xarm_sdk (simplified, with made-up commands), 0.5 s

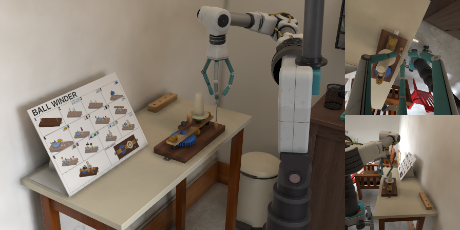R 312 -328 177, -5 -1 -100, -89 45 4, 40, tips 0 -26 200, 23 13 199, -23 13 199. Base. Camera 63 1324 869, 23 -88 -43, -97 -25 1
arm.set_servo_cartesian([311.6, -328.1, 177.5, 177.7, -1.7, -116.4])
arm.set_gripper_position(194)
arm.move_thumb(0.0, -26.3, 199.5)
arm.move_index(23.1, 13.3, 199.5)
arm.move_middle(-22.7, 13.2, 199.4)
base.move(0.0, 0.0, 0.0)

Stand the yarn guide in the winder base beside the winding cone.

arm.set_servo_cartesian([290.6, -321.2, 241.2, 179.6, -0.3, -116.1])
arm.set_gripper_position(195)
arm.move_thumb(0.0, -25.8, 199.5)
arm.move_index(23.1, 13.4, 199.4)
arm.move_middle(-22.9, 13.5, 199.3)
base.move(-0.1, -0.1, 0.0)
